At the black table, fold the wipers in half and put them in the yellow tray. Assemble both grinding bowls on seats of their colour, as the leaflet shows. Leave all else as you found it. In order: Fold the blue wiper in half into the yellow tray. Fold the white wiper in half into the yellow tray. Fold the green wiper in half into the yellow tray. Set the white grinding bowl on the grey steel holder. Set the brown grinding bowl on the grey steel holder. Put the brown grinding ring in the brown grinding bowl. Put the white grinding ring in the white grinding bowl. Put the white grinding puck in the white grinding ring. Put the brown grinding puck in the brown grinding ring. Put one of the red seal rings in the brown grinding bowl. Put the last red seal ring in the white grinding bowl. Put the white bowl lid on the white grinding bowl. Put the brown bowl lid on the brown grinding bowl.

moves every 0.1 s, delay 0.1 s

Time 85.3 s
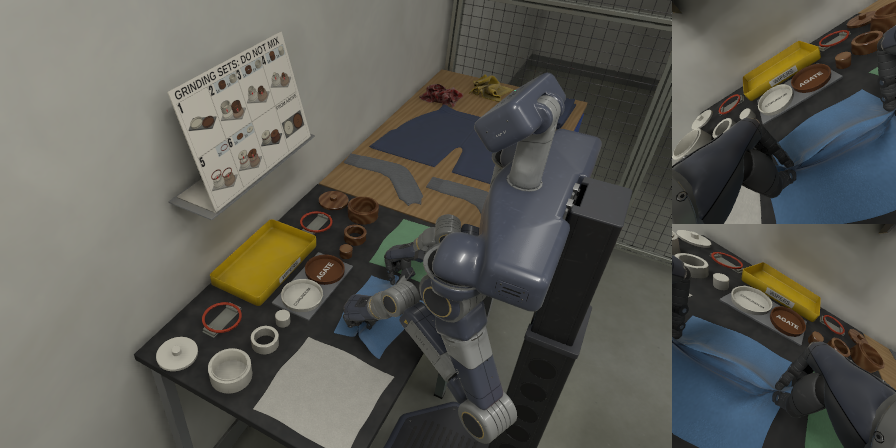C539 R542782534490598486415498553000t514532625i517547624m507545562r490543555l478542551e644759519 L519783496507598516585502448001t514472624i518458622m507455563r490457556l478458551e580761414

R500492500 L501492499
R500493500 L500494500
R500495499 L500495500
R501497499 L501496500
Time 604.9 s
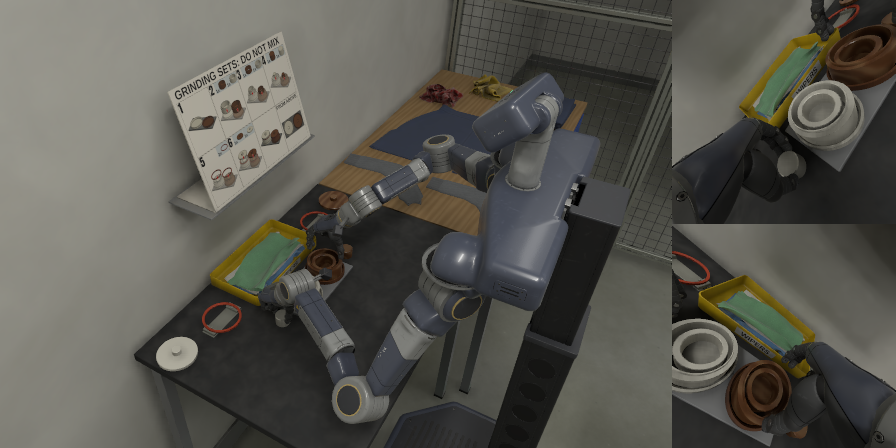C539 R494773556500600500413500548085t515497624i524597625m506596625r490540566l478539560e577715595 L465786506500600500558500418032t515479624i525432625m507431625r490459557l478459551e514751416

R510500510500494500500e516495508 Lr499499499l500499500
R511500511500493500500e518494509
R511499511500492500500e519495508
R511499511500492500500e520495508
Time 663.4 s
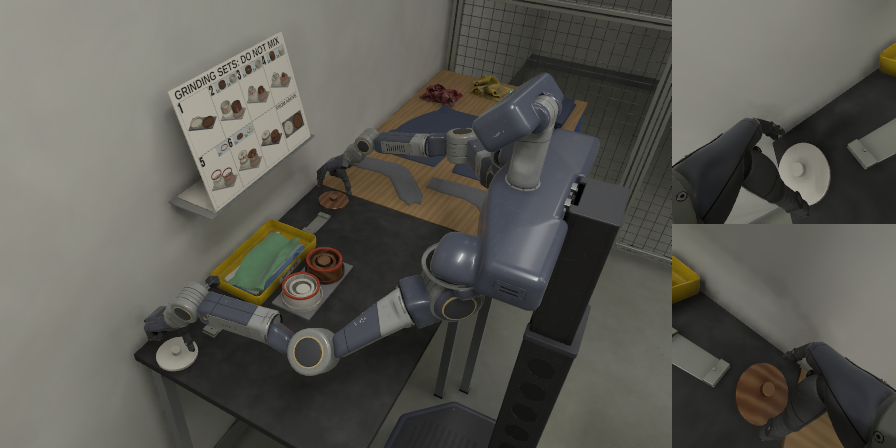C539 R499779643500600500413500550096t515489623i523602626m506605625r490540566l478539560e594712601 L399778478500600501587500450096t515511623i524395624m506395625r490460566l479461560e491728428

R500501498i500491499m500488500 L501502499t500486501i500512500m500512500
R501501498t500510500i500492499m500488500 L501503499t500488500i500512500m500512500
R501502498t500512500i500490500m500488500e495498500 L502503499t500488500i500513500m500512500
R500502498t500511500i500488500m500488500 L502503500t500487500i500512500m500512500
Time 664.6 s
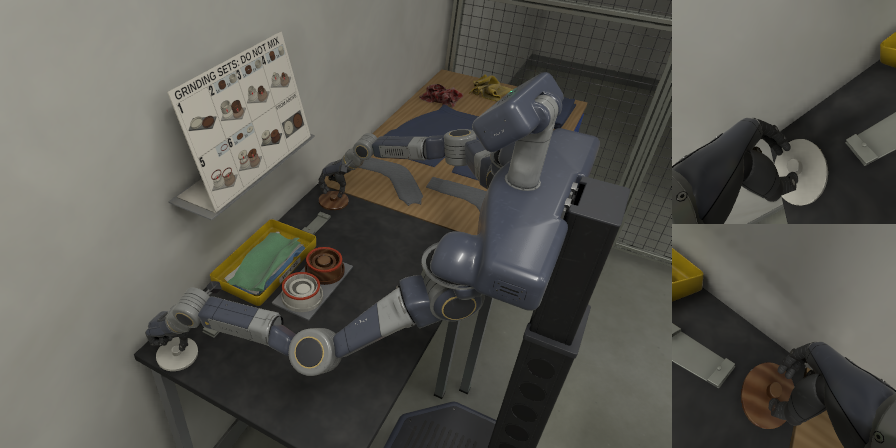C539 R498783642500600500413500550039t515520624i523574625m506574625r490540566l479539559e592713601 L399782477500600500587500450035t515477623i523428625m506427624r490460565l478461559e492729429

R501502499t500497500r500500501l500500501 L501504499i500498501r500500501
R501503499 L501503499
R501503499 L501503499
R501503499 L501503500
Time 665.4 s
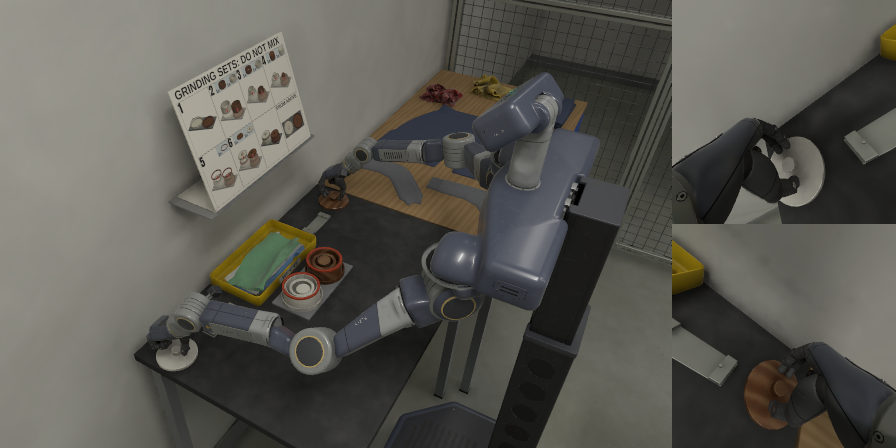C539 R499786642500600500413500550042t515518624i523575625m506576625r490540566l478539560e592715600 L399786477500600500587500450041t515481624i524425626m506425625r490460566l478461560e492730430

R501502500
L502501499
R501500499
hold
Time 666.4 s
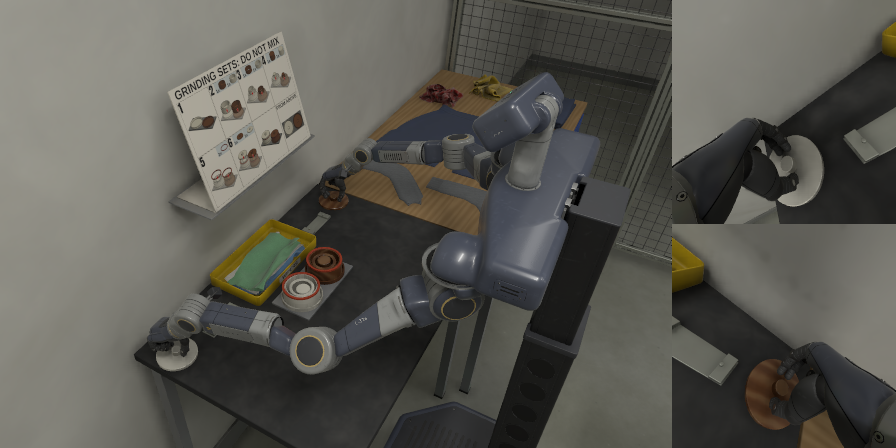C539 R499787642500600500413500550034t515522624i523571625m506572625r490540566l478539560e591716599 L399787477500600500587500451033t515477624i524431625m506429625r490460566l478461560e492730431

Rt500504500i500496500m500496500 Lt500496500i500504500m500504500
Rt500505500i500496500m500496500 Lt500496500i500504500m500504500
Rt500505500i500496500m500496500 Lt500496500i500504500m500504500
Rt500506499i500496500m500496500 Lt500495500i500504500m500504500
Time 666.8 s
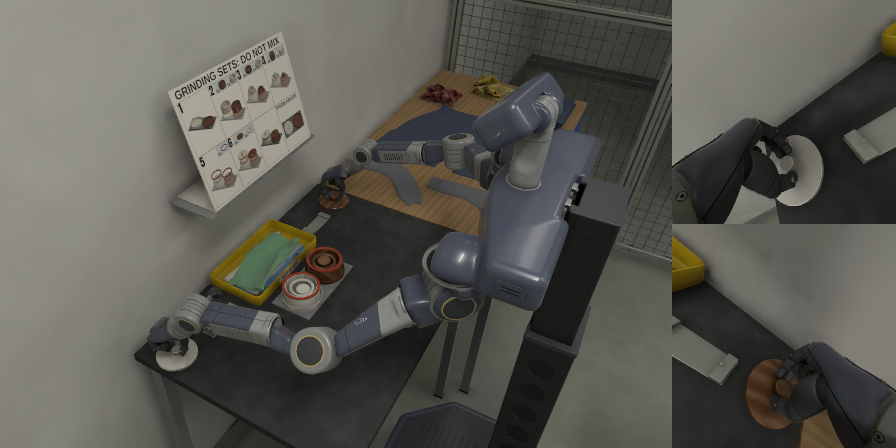C539 R499787642500600500413500550027t515525625i523566625m506567625r490540566l478539560e591715599 L399787477500600500587500451025t515474624i524435625m506434625r490460566l478461560e492730431

Rt500506499i500496500m500496500 Lt499500500i500504500m500504500
Rt500503500i500496500m500496500 Li500504500m500504500
Rt499500500i500496500m500501500 Li500504500m500504500
R501500499t500507498i500498499m500498499r500500499l500500499 Li500505500m500499500
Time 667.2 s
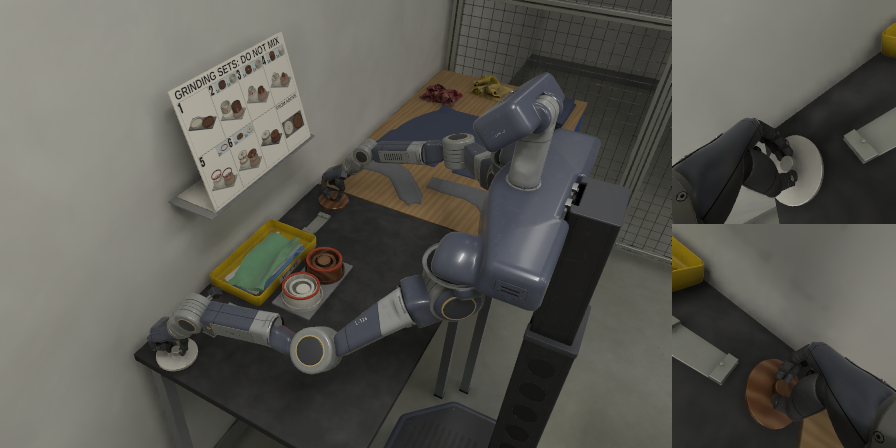C539 R499787642500600500413500550020t515528625i523561625m506563625r490540566l478539560e591715599 L399787477500600500587500451020t515474625i524440625m506439625r490460566l478461560e492730431

Rt502521493i499493497m500492496r500500497l501500497 Lt501486497i499504499m500504498r500500499l501500499
Rt504532488i498487495m499486494 Lt502473491i498509496m500510495r500500497l501500497
Rt504533486i498486494m499485493r500500497l501501497 Lt504464485i497514493m499515493
Ri497485494m499484493r500500497l501500497 Lt504466486i497515493r500500497l501500497
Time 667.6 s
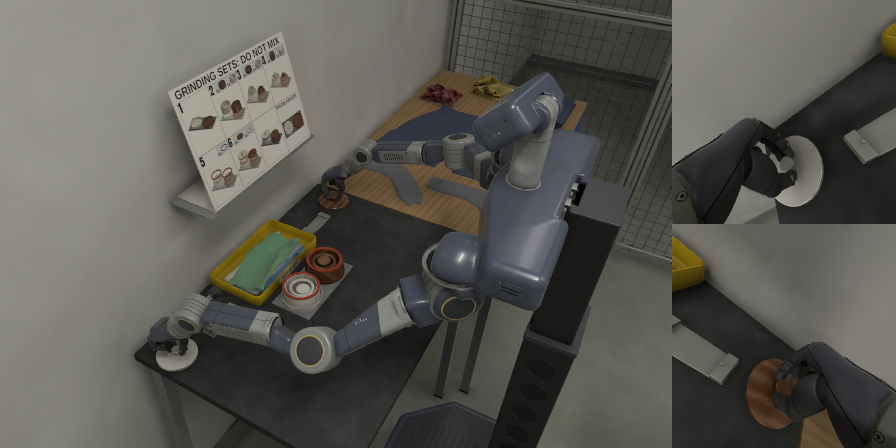C539 R499787642500600500413500550016t515530624i524560625m506562625r490540564l479539558e591715600 L399787477500600500587500451016t515472624i524441625m506440625r490460565l479461558e492730431

Rt503524491i497489496m500487495r500500497l501500498 Li497516493m499516492r500500497
Rt502521493i498490497m500488496r500500497l500500498 Lm500516493r500500497l500500498
Rt503525490i498488496m500487494r500501497l500500498 Lr500500497l500500498
Rt502522492i498490496m499488495l500500498
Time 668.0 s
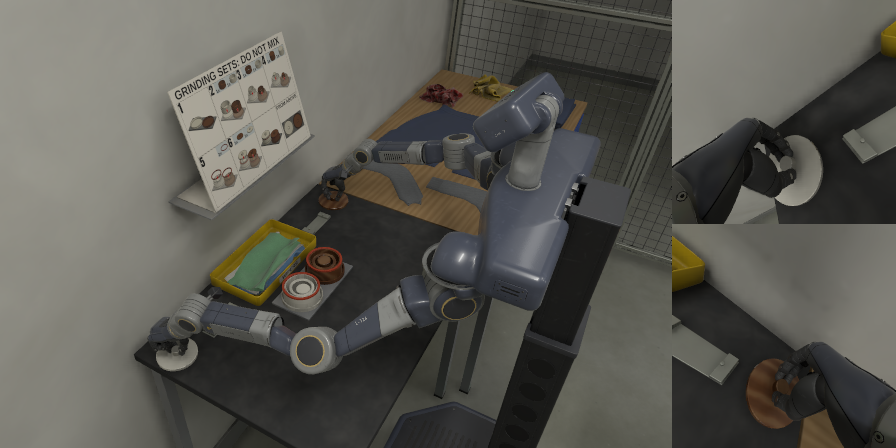C539 R499787642500600501413500550015t515531624i524560625m506562625r490540560l479540555e591716600 L399787477500600500587500451015t515471624i523441625m506440625r490460561l479461555e492730431

Rr500501498l500501498 L500499499r500499497l500499498
Rr500501498 L500498499
Rl500501499 L500497499
Rt503525490i498489496m500487494r500501499l500501499 L501495499r499499499l500499499
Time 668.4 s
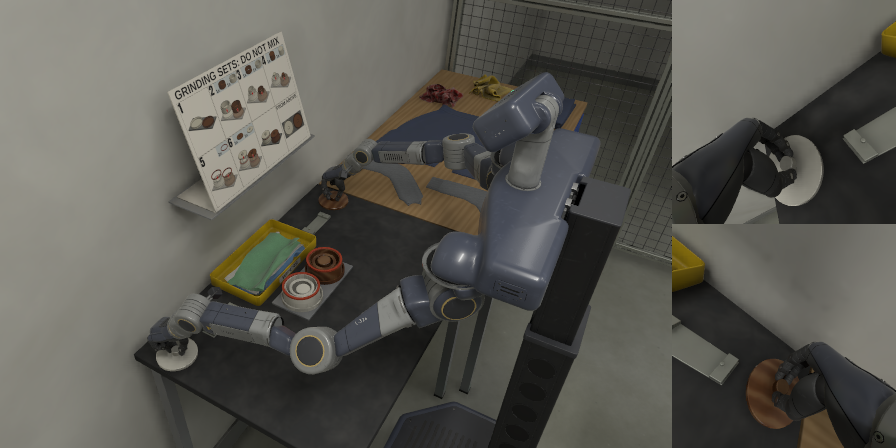C539 R499787642500600501413500550015t515531624i524560625m505562625r490541557l478540552e591716600 L399787477500600500587500451015t515471624i523441625m506440625r490459558l479460553e492730431

Rt503528488i498487495m500485493 L501494500
Rt504531486i497486494m500484492r499501499 L502493500
Rr499501499 L502492500m499516492r500499499l500499499
Rt503528489i498487496m500485494 L501494500
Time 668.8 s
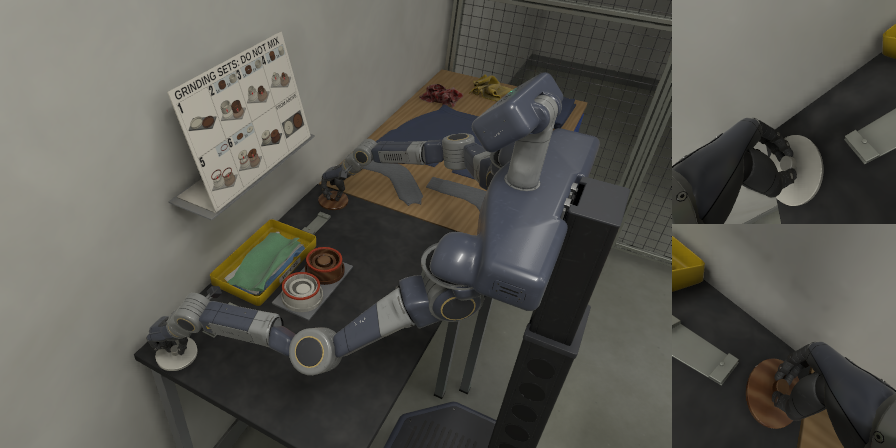C539 R499787642500600501413500550015t515531624i524559625m505562625r490542556l478541551e592715600 L399786477500600500587500451015t515471624i523441625m506440625r490459557l478459552e492730430

Rt502521493i499490497m500488496r500501499 L501494500
Rm500488495 L502494500
Rt502522492 L502495499
L501496499e497495500
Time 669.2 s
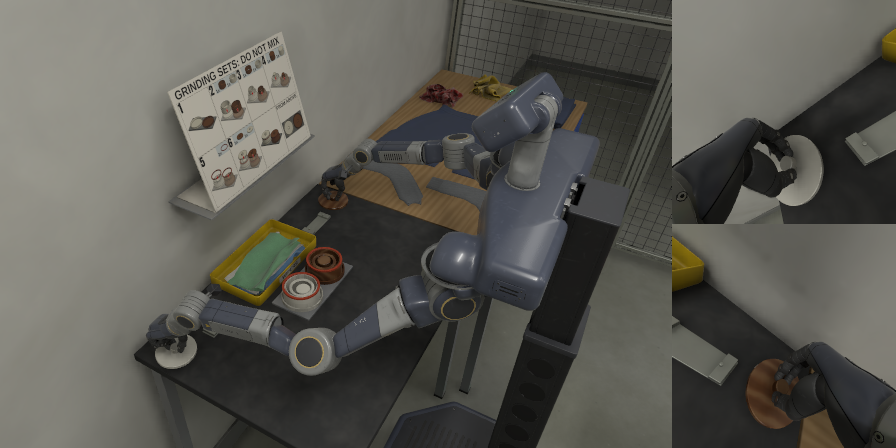C539 R498787642500600501413500550015t515531624i524559625m505562625r490543556l478541551e592715600 L399784477500600500587500451015t515471624i523441625m506440625r490458556l478458551e492730430

L501497500
hold
hold
L505495501501501500500
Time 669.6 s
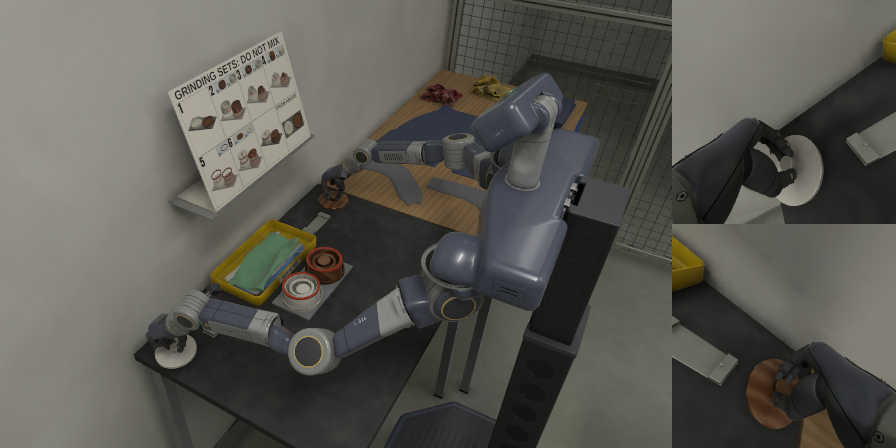C539 R498787642500600501413500550015t515531624i524559625m505562625r490543556l478541551e592715600 L399784477500600500587500451015t515471624i523441625m506440625r490458556l478458551e491729429

L510493502
Rt502524491i497489496 L514491503
L517490505
Ri498489496 L519490506
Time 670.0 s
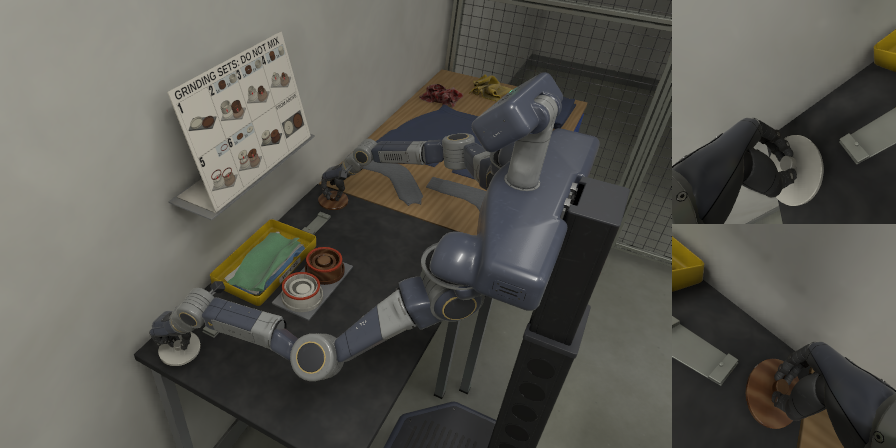C539 R498787642500600501413500550015t515531624i524559625m505562625r490543556l478541551e592715600 L402782478500600501587500450015t515471624i523441625m506440625r490458556l478458551e493731426

L520491506
L521492507
L522492508
L522494507
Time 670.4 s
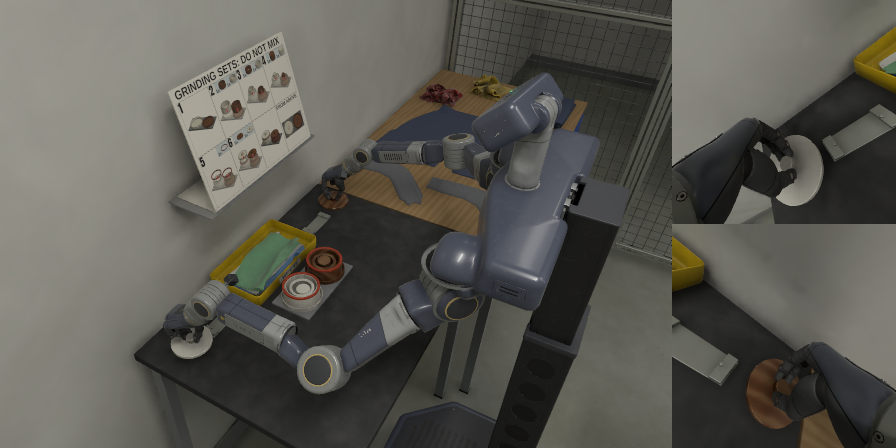C539 R498787642500600501413500550015t515531624i524559625m505562625r490543556l478541551e592715600 L410779482500600501587501450015t515471624i523441625m506440625r490458556l478458551e496735422

Rt502525491m500487494 L522494507
L522494507
Rt502527490i497487495m500486493 L522494508e505504496
L522494508e504503496
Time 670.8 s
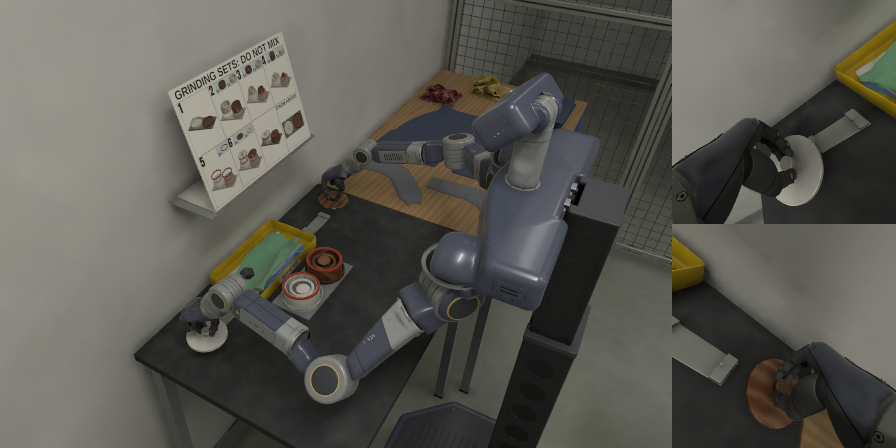C539 R498787642500600501413500550015t515531624i524559625m506562625r490543556l478541551e592715600 L420777485500600501587501450015t515471624i523441625m506440625r490458556l478458551e500739419

L521494508e504504498
Rt502528489m500485493 L521495509e504504500
Rt503531487i498485494m500484492 L520494509
L521493509
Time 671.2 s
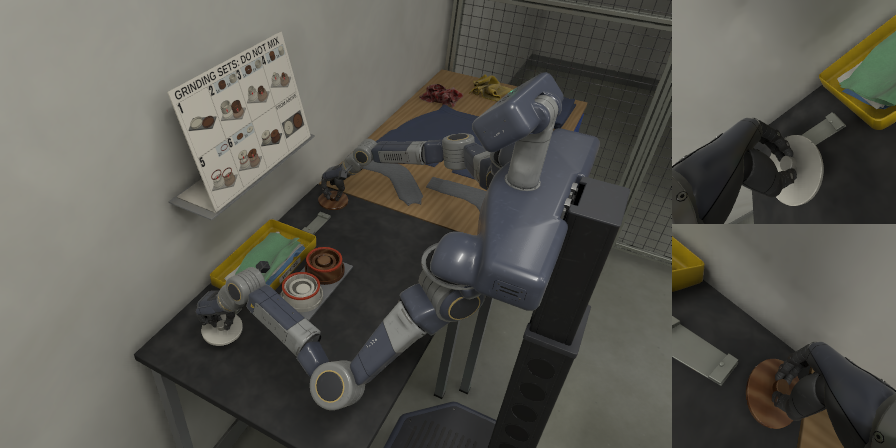C539 R498787642500600501413500550015t515531624i523560625m506562625r490543556l478541551e592715600 L429775489500600501587501450015t515471624i523441625m506440625r490458556l478458551e503741417

L521493509
L521493510
L521493510
L520493511
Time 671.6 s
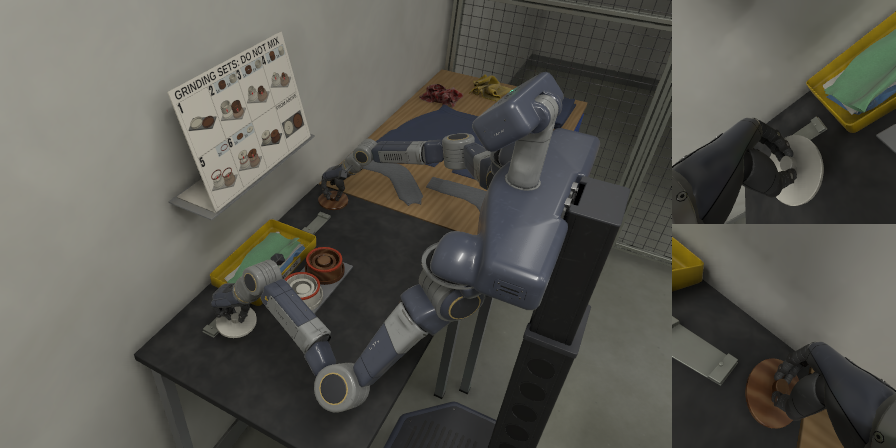C539 R499787642500600501413500550015t516531624i524559625m507562625r490543556l478541551e591715600 L438773493500600501587501450015t515471624i523441625m506440625r490458556l478458551e505743418

L520493510
L520494511
L520494511e498500504
L520494512e497499504
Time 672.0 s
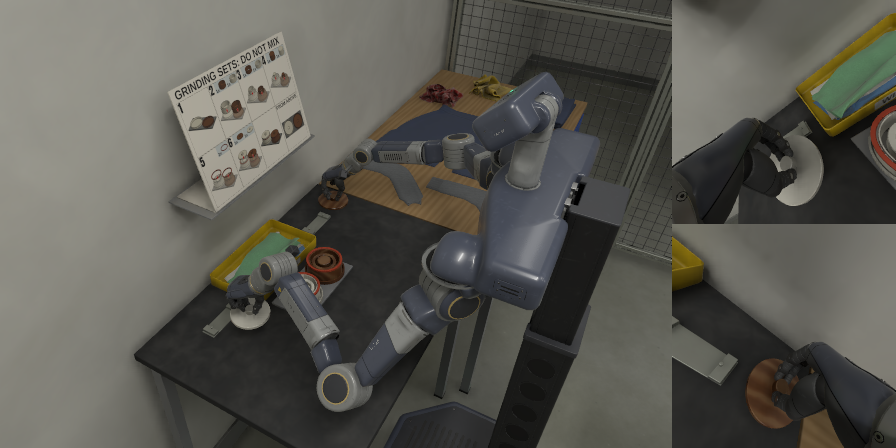C539 R499787642500600501413500550015t516531624i524559625m507562625r490543556l478541551e591715600 L446771498500600501587501450015t515471624i523441625m506440625r490458556l478458551e506745419

L519494511i498515494m499517491r500499499
L519495512
L519496512500501499500
L518497513
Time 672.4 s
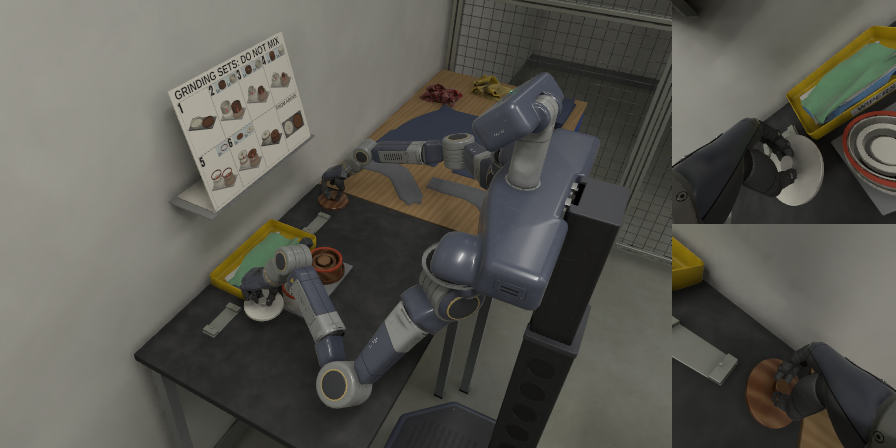C539 R499787642500600501413500550015t516531624i524559625m507562625r490543556l478541551e591715600 L454769504500600501587501450015t515471624i525442625m508440625r490457556l478458551e506746422

L518498513
L518498514
L517498514
L517498514e496498511
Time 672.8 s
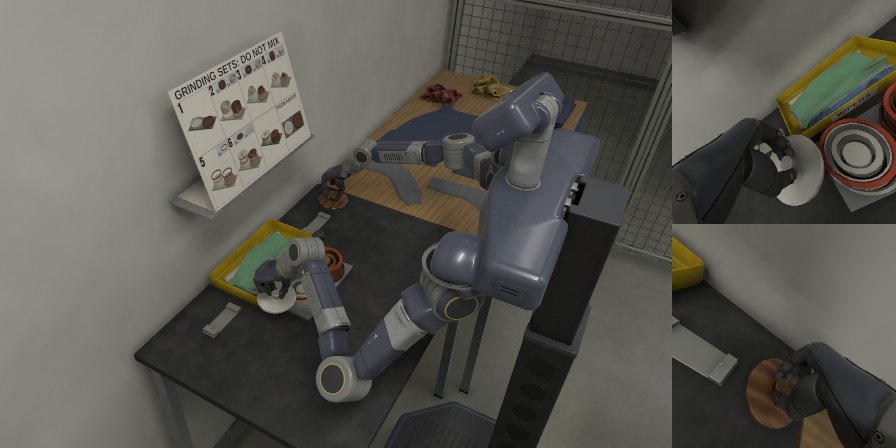C539 R499787642500600501413500550015t516531624i524559625m507562625r490543556l478541551e591715600 L462769510501600501586500450015t515471624i525442625m508440625r490457555l478458551e506747426

L517498515e495498511
L517498515e496498513
L516498516e496498514
L516498516e496498515
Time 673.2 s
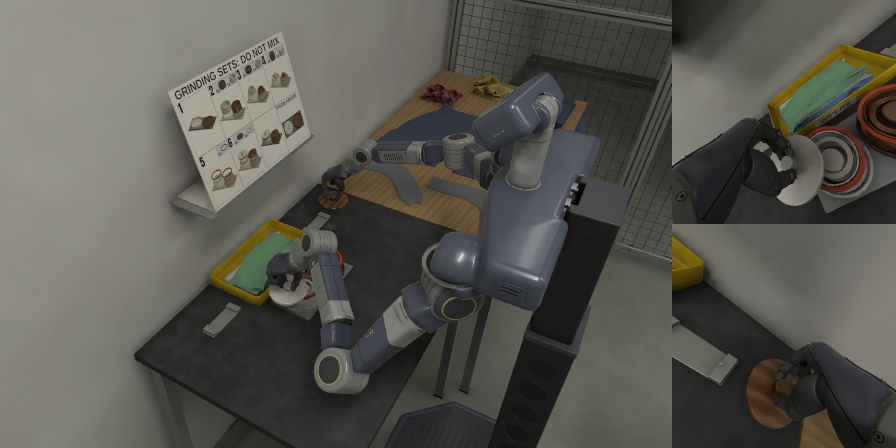C539 R499787642500600501413500550015t516531624i525559625m507562625r490543556l478541551e591715600 L469769517500600501586500450015t515471624i525442625m508440625r490457555l478458551e505747430

L514499516e496498515
L512500515t505467486i496513495m497518490e497498514
L510501512e498498512
L508502509e499499509
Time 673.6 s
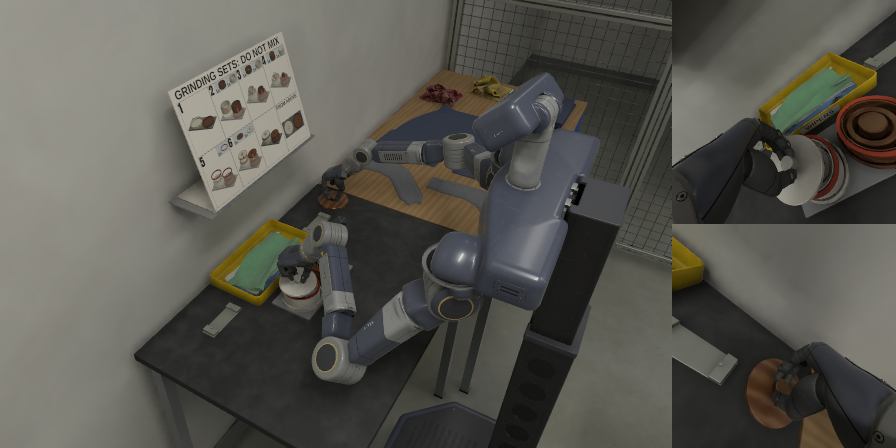C539 R499787642500600500413500550015t516531624i524559625m507562625r490543556l478541551e591715600 L475769524500600501586500450015t516471624i525442625m509440625r490457555l478458551e503746437

L506501506e499499506
hold
L501498500
Lm494519489
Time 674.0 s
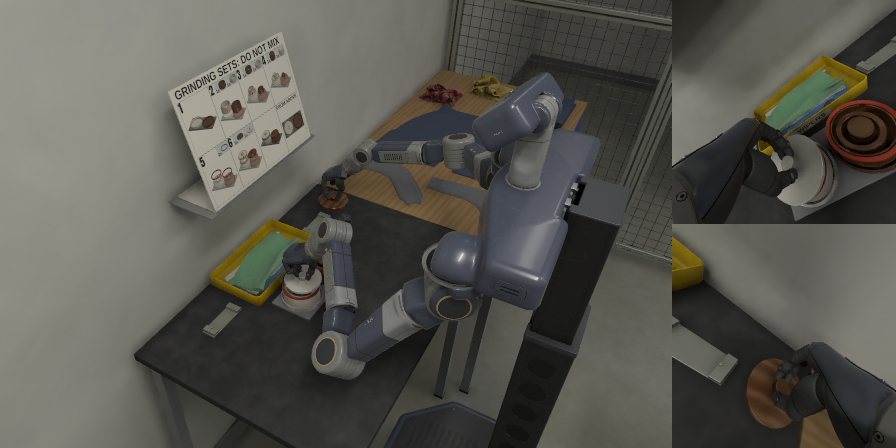C539 R499787642500600500413500550015t516531624i525559625m507562625r490543556l478541551e591715600 L478770528500600501586500450016t517471624i525442625m511440625r490457555l478458551e503746439

hold
hold
hold
L500499498
hold
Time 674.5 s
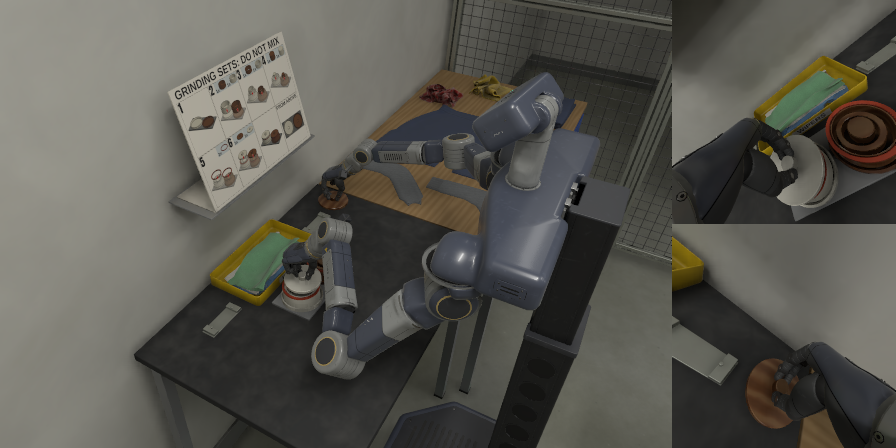C539 R499787642500600500413500550015t516531624i525559625m507562625r490543556l478541551e591715600 L478770528500600501586500450016t517471624i524441625m510440625r490457555l478458551e503746439

hold
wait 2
L499499499500499501500
L499500498
L499501498499500500500
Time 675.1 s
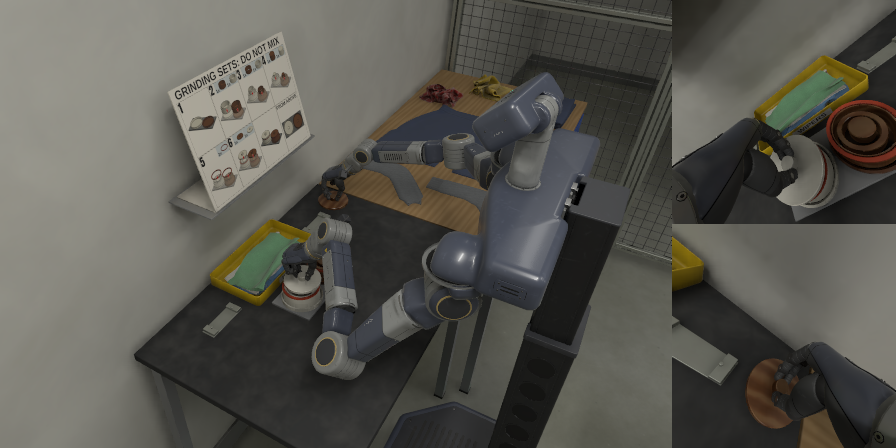C539 R499787642500600500413500550015t516531624i525559625m507562625r490543556l478541551e591715600 L477770527500600501587500450016t517471624i524441625m510440625r490457555l478458551e503746439

L499500499
L500500499
L501500499
L501501499
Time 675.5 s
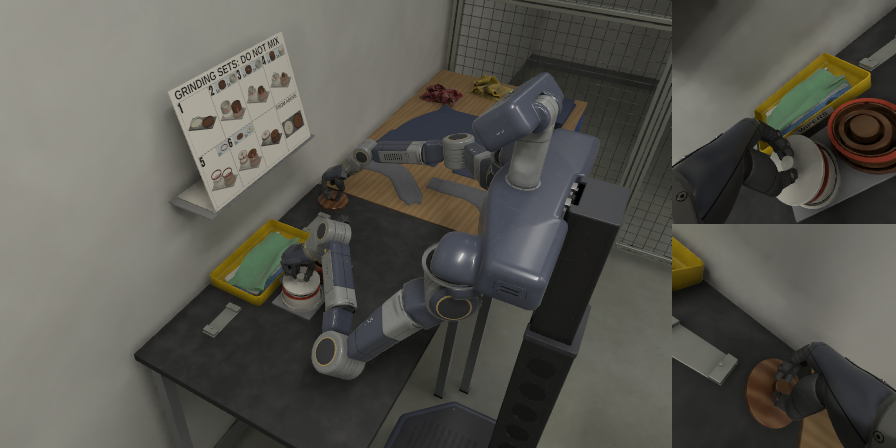C539 R499787642500600500413500550015t516531624i525559625m507562625r490543556l478541551e591715600 L477771527500600500587500450016t517471624i524441625m510440625r490457555l478458551e503746439

hold
L500500499
Rt504531486i496485493 L500500499t505466486m495520489
L501501499
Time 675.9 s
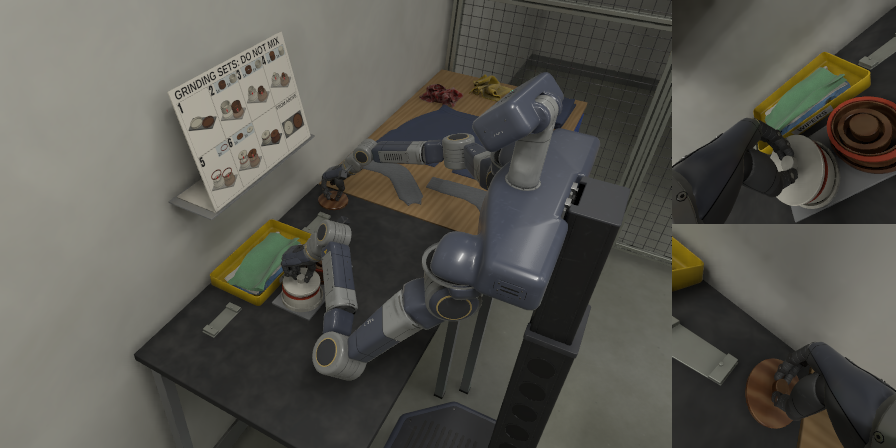C539 R499787642500600500413500550015t516531624i525559625m507562625r490543556l478541551e591715600 L477772527500600500587500450016t517471624i524441625m510440625r490457555l478458551e504746439

L501501499
L500501499t503467486m498517490
Rt503528489i498486495m499485493 L500500499
Rt502521493i498489497m499488495 L501500499t500467486
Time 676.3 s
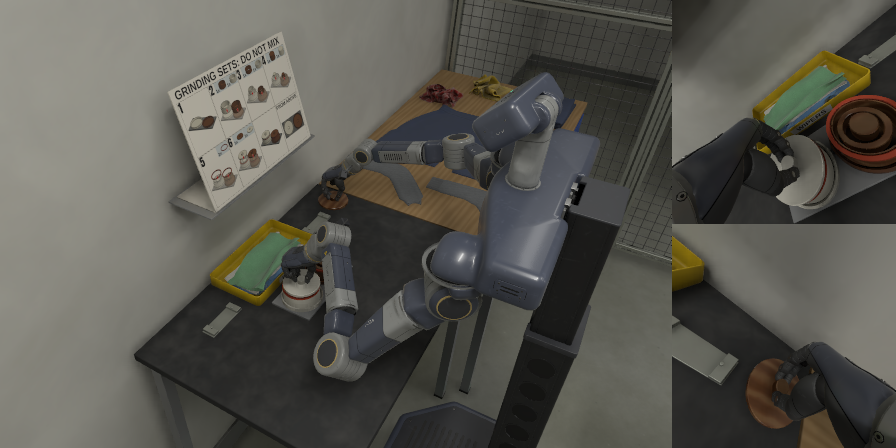C539 R499787642500600501413500550015t516531624i523560625m507562625r490543556l478541551e591715600 L477774527500600500587500450015t520471624i524441625m507441625r490457555l478458551e504747439

Rt503525491i498488496m499487494 L501501499
Rt503528489i497486494m499485493 L501501499
Rt504531486i497484493m499484492 L500501499t499467487
L500501499
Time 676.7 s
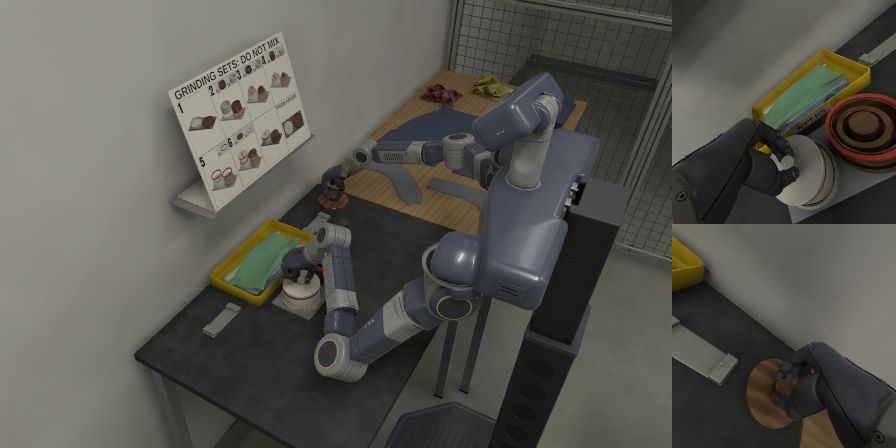C539 R499787642500600500413500550015t516531624i524559625m507562625r490543556l478541551e592715600 L477775527500600500587500450015t520471624i524441625m507441625r490457555l478458551e505747439

Ri497485494 L501500498
Rt503528489i497486494m499485493 Lt498467486m498516491
Rt502521493i497489496m499488495 L501500499
Rt502525491i497488495m499487494
